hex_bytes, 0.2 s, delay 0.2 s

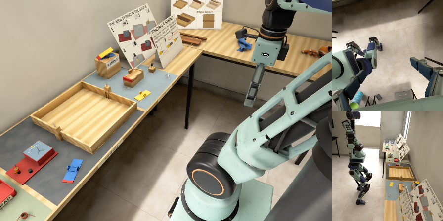R 275 424 558, 0 100 0, 43 0 90, 138. Base. Camera 732, 0 67 74, 100 0 0

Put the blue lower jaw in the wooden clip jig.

8008008008008008000008EB6497E3
